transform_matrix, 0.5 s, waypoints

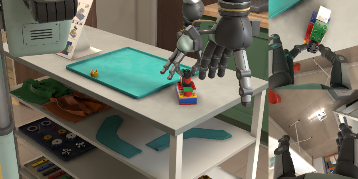R 384 -551 345, 0 0 -100, 0 100 0, 126, tips 0 -75 145, 23 74 147, 0 74 147, -23 74 147. L 578 84 109, -4 1 -100, 100 0 -4, 24, tips 0 21 143, 23 -89 140, 0 -21 145, -23 -78 145. Base. Camera -42 -1297 702, 26 88 -40, 96 -29 -1
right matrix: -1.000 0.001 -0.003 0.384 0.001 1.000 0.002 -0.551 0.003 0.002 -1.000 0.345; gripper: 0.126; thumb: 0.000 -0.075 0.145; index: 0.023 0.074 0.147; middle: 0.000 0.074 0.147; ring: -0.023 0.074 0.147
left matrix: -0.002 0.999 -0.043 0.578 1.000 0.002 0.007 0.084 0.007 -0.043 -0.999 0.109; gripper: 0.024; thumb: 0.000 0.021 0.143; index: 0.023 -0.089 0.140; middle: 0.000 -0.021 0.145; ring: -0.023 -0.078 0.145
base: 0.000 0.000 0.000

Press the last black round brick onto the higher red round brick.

right matrix: -1.000 0.001 -0.001 0.383 0.001 1.000 0.001 -0.551 0.001 0.001 -1.000 0.345
left matrix: -0.001 0.999 -0.043 0.577 1.000 0.001 0.008 0.084 0.008 -0.043 -0.999 0.107; gripper: 0.028; thumb: 0.000 0.022 0.143; middle: 0.000 -0.023 0.146; ring: -0.023 -0.079 0.145
